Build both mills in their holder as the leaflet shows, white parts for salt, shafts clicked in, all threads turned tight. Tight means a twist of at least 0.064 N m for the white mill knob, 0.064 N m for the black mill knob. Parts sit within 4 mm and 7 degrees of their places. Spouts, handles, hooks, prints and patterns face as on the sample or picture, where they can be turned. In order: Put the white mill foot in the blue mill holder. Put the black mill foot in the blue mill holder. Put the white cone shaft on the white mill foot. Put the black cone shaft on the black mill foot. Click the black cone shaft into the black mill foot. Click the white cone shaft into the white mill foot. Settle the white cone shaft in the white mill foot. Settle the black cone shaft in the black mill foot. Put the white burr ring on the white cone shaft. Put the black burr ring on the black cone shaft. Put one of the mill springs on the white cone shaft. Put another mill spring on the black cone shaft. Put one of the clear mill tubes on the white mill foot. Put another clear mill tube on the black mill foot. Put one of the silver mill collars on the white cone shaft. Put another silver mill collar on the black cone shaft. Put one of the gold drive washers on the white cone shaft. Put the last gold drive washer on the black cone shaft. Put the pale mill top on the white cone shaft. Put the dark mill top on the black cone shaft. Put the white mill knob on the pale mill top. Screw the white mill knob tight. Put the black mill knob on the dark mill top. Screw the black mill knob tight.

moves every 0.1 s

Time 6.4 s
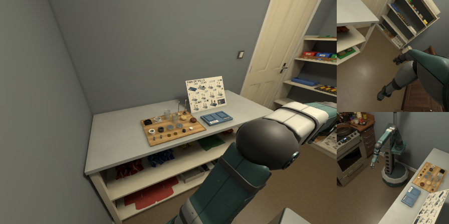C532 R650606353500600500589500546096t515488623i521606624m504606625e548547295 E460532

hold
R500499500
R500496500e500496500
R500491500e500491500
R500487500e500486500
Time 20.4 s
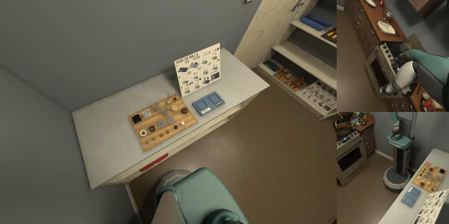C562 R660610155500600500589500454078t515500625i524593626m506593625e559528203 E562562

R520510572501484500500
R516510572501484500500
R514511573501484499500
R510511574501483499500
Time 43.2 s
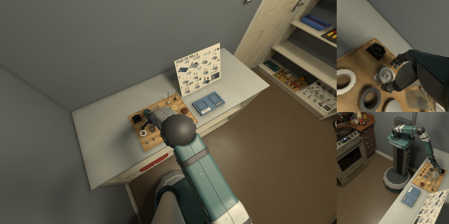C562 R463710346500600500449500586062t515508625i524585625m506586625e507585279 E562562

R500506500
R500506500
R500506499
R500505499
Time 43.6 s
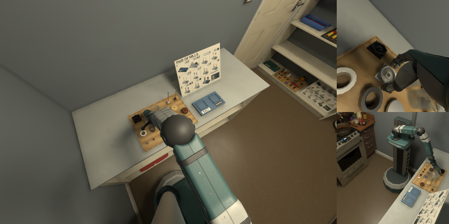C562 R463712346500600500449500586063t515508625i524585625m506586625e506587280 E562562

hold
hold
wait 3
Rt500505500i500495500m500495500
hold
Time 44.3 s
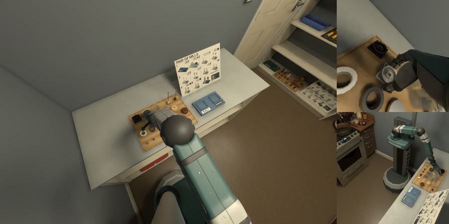C562 R463713346500600500449500586059t515510625i524583625m506584625e506588280 E562562

Ri500495500m500495500
Rt500504500i500495500m500495500
Rt500504500i500495500m500495500
Rt500499500i500500499m500495500
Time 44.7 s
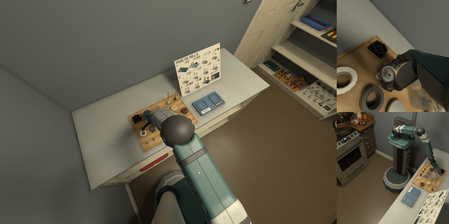C562 R463713346500600500449500586052t515512625i524579626m506579625e506588280 E562562

Rt500503500i500499500m500499500
Rt501512499i499495500m500496499
Rt501520497i499491499m500493498
Rt501521497i499490499m500491498
Rt501521496i499488498m500489497
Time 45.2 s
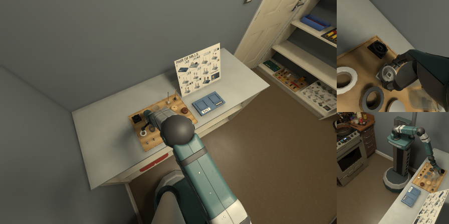C562 R463713346500600500449500586049t515514624i524578625m506578625e506588280 E562562

hold
hold
Rt502520497m500490498
R500499500t502519497i499490499m500491498
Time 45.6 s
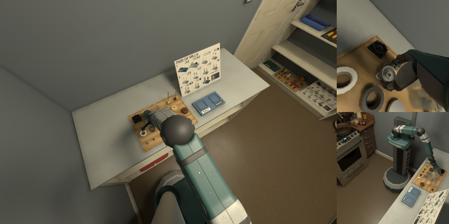C562 R463713346500600500449500586049t515514624i524578625m507578625e506588280 E562562

R500492500t501518497
R501484498
R502476490500499500500
R503472479500498500500m499492498
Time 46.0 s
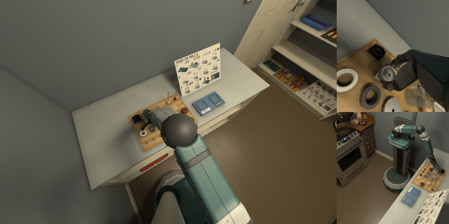C562 R464706343500600500449500586049t515514624i524578626m507578625e507582278 E562562

R504474467500498500500
R505479460500497500500
R504484463500497500500t502517498
R503488470499497500500
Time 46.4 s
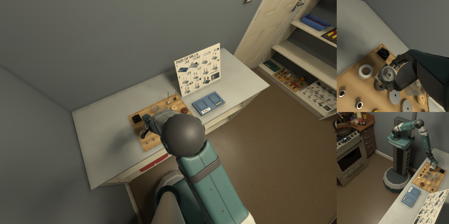C562 R466697329500600501445499584049t515514624i524578626m506578625e508569271 E562562

R502493480
R501496490
hold
hold
R500500499
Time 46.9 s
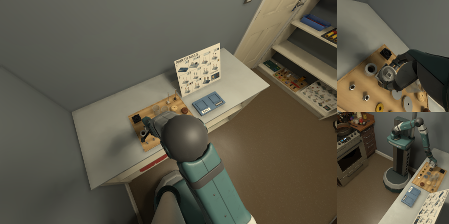C562 R466696324500600500445500583049t515514624i524578626m506578625e508565269 E562562

R500500499
hold
hold
B502500500
B508500500
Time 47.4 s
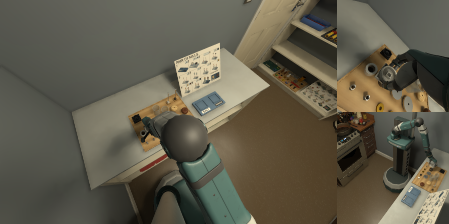C562 R466696324500600500445500583049t515514624i524578626m506578625e508565269 E562562

Rt500517498i499491499 B518500500
B528500500
B537500500
B544500500
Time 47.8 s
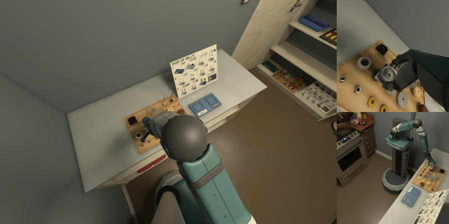C562 R466696324500600500445500583049t515514624i524578626m506578625e508565269 E562562

B551500501
B558500501
B564500501
B568500500
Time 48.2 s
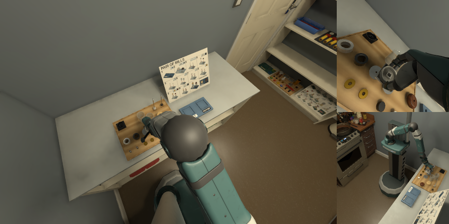C562 R466696324500600500445500583049t514514624i524578626m506578625e508565269 E562562

B570500500
B572500501
B572500501
B571500501
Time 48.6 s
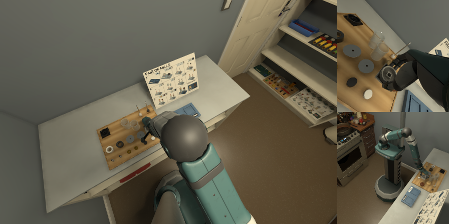C562 R466696324500600500445500583049t514514624i524578626m506578625e508565269 E562562

B568500500
B564500500
B559500500
B553500501
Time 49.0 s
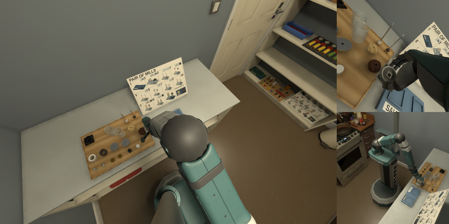C562 R466696324500600500445500583049t514514624i524578626m506578625e508565269 E562562

B547500501
B539500500
B530500500
B520500500
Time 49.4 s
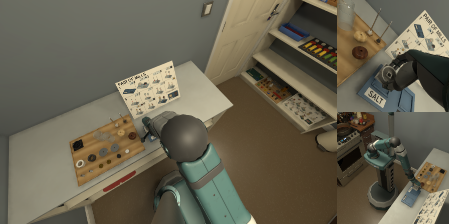C562 R466696324500600500445500583049t514514624i524578626m506578625e507565268 E562562

B511500500
hold
hold
hold
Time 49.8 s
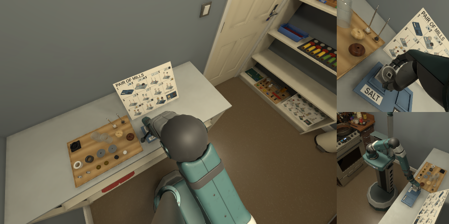C562 R466696324500600500445500583049t514514624i524578626m506578625e508565269 E562562

hold
hold
R501503500
R501507500
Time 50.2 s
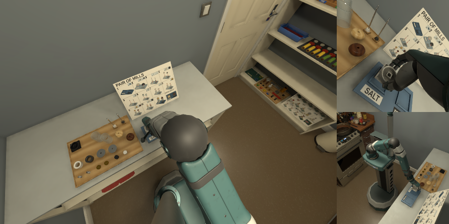C562 R466696324500600500445500583049t514514624i524578626m506578625e508565269 E562562

R502511501
R502513501500501500500
R502511500
R501506500
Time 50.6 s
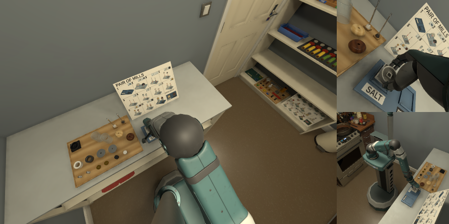C562 R467701325500600499445500584049t514514624i524578626m506578625e507569271 E562562

R501502500t502517497m501493499
hold
hold
hold
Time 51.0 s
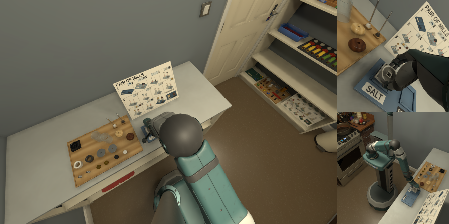C562 R467702325500600500445500584049t515514624i524578626m507578625e507569271 E562562

hold
R500503502501499499500
R500507504
R499511505501499499500
R499512504
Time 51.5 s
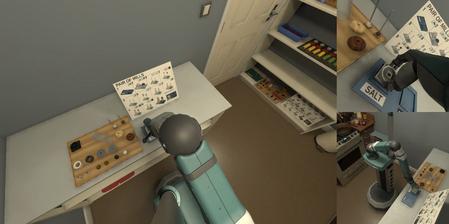C562 R467704326501600501444500583049t515514624i524578626m507578625e506572273 E562562

R500511502
R501510500
R500507500
R500504500
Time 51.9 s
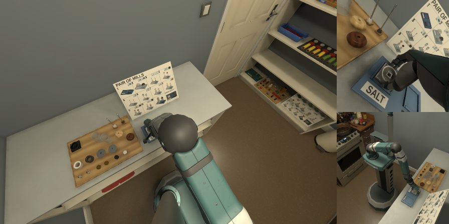C562 R467709327501600501444500583049t515514624i524578626m507578625e505576274 E562562

R500502500
hold
hold
Rt501513499i499493499m499494499
Rt500504500i500497500m500498500
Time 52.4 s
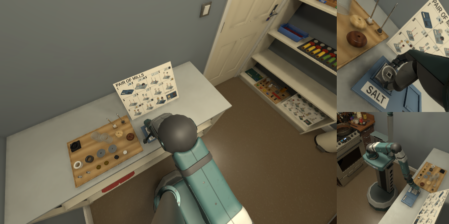C562 R467709327501600501444500583049t515514624i524578626m507578626e505576274 E562562

Rt500499500i500501500m500501500
Rt500497500i500504500m501503500
Rt500496500i500505500m500505500
Rt500490500i500511500m500512500
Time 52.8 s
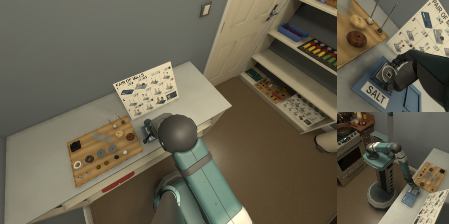C562 R467709327501600501444500583057t515510624i524582626m507582626e505576274 E562562

Rt500492500i500509500m500509500
Rt500495500i500506500
Ri500501500
R500495500t501501500m499500500
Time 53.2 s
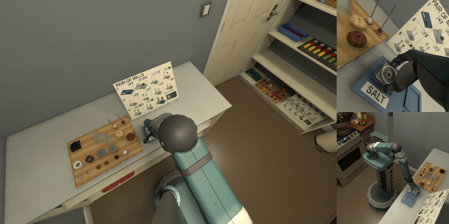C562 R467709327501600501444500583071t515503624i524590626m507590626e505576274 E562562

R500489500
R501480499
R501473499499501500500
R500471500499502501500
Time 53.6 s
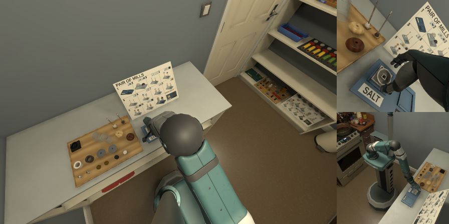C562 R467700327501600500445500583070t515504624i524590626m506590626e507570272 E562562

R500473500
R500481500
R500489500
R500495500
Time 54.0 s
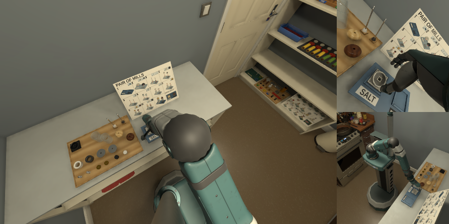C562 R467693327500600500445500584070t515504624i524590626m506590626e509564269 E562562

hold
R500500500
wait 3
B498500500
B491500500
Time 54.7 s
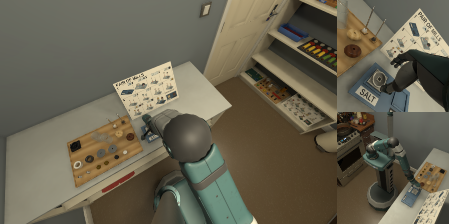C562 R467693327500600500445500584070t515504624i524590626m506590626e509564268 E562562

B481500500
B471500500
B462500500
B454500501
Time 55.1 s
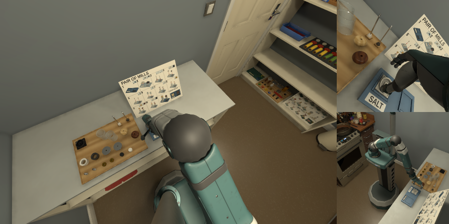C562 R467693327500600500445500584070t515504624i524590626m506590626e509564268 E562562

B446500501
B440500501
B435500500
B432500500
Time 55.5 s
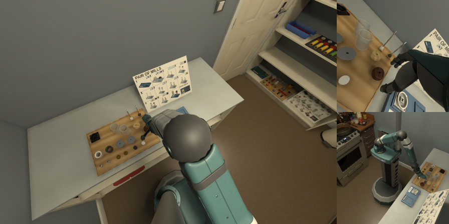C562 R467693327500600500445500584070t515504624i524590626m506590626e509564268 E562562

B430500500
B429500500
B430500501
B431500501
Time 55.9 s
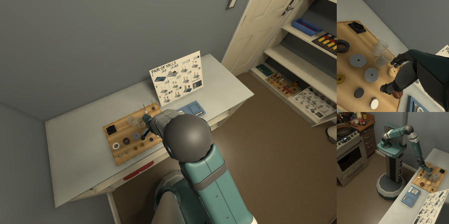C562 R467693327500600500445500584070t515504624i524590626m506590626e509564269 E562562

B435500501
B441500500
B448500500
B455500500
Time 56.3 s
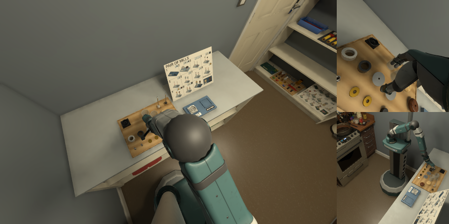C562 R467693327500600500445500584070t515504624i524590626m506590626e510564269 E562562

B463500500
B472500500
B482500500
hold
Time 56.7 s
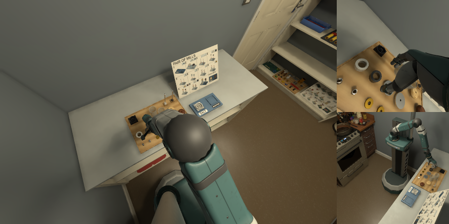C562 R467693327500600500445500584070t515504624i524590626m506590626e510564269 E562562

hold
hold
hold
hold
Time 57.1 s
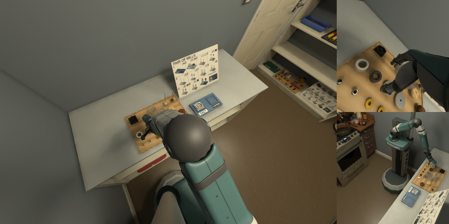C562 R467693327500600500445500584070t515504624i524590626m506590626e509564268 E562562

hold
hold
R495500503t500496500i500504500m500504500
R488501507500499500500
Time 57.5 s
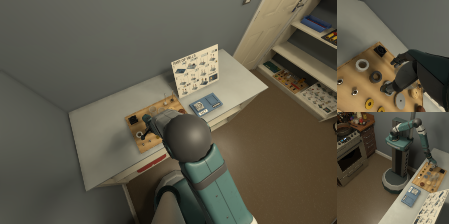C562 R466693327500600500445500584071t515504624i524590626m506590626e509564269 E562562

R478503513500498500500
R470504518500497500500
R462505523500496500500
R458505525500496500500
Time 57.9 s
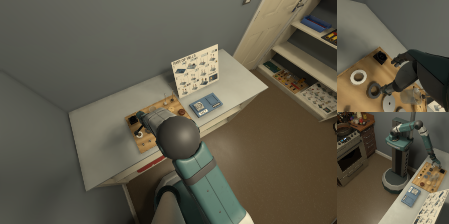C562 R454695334500600500442501581078t515501624i524593626m506593626e504571271 E562562

R456505526500496500500
R457505525501497501500
R464507522501498501500
R471509516501498501500
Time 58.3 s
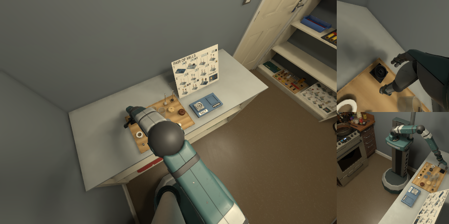C562 R437697345501600500438501579078t515501624i524593626m506593626e498585273 E562562

R483509509
R493507504
R498504501
R500502500500500500500
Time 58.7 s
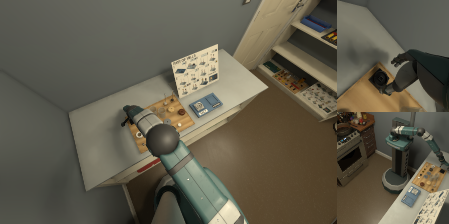C562 R432700347500600500437500578078t515501624i524593626m506594626e496591274 E562562

hold
hold
hold
R500507499
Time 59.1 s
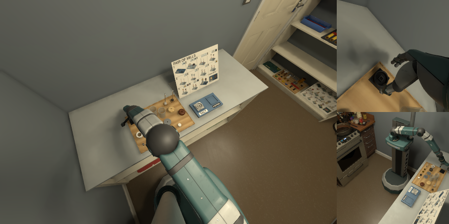C562 R432701347500600500437500578078t515501624i524593626m506594626e496592274 E562562

R500516499
R500524499
R500527499
R500522499
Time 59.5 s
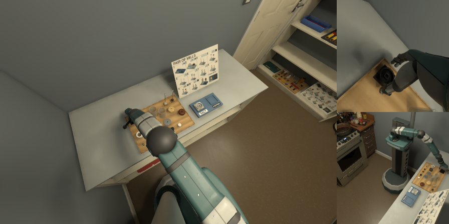C562 R432711347500600500437500578078t515501624i524593626m506594626e495598275 E562562

R500513499
R500505500
hold
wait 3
Rt500505500i500497500m500495500
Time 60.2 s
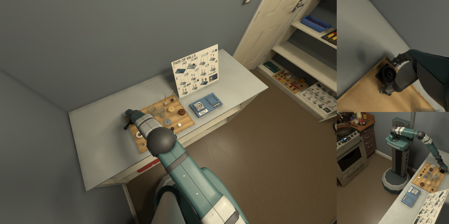C562 R432713347500600500437500578078t515501624i524593626m506594626e494601276 E562562

hold
Rt500505500
Rt500505500i500497500m500495500
Rt500505500m500495500
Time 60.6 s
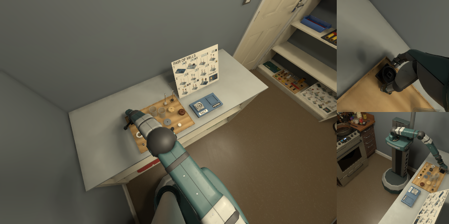C562 R432713347500600500437500578068t515506624i524590626m506588626e494601276 E562562

Ri500497500m500495500
Rt500504500i500497500m500495500
Rt500504500i500497500m500495500
Rt500504500i500497500m500495500
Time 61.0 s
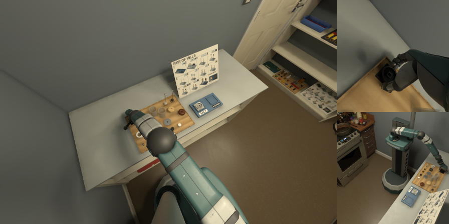C562 R432713347500600500437500578058t515511624i524587626m506582626e494601276 E562562

Rt500504500i500496500m500494500
Rt500504500m500494500
Rt500499500i500496500m500500499
Ri500496500
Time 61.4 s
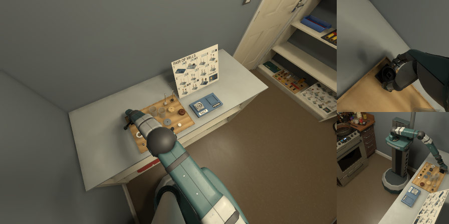C562 R432713347500600500437500578054t516512624i524583626m506578626e494601276 E562562

Ri500496500
Ri500495500
Ri500494500
Ri500494499
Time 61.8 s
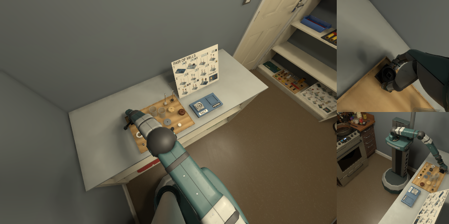C562 R432713347500600500437500578053t516511624i524578626m506580625e494601276 E562562

Rt500507500i499498499m500498500
Rt500514499i499496499m500495499
Rt501519498i499494499m500493499
R501496499t501516498i499492499
